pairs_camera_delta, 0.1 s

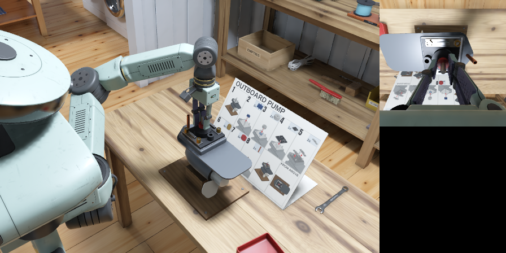R 42 -16 1178, -1 78 63, -61 -50 61, 23. Base. Camera 1008, 0 -78 -63

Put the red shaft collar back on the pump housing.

position x=+0 y=+5 z=+4 grip=-12 | base forward=+0 left=+0 turn_left=+0.0
